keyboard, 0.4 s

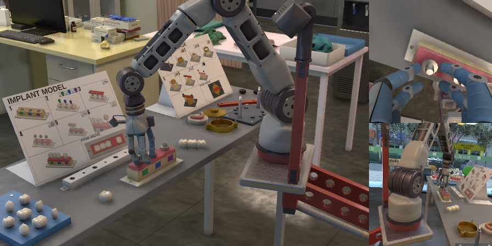R -128 749 1579, 14 99 -3, 21 0 98, 29, tips 18 -22 146, 18 23 146, -18 22 146, -18 -22 146. Base. Camera 826, 0 37 93, 100 0 0

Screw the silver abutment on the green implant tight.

> a2 f1 s4 e13 x3 thumb 0 -2 0 index 0 1 0 middle 0 -4 0 ring 0 3 0
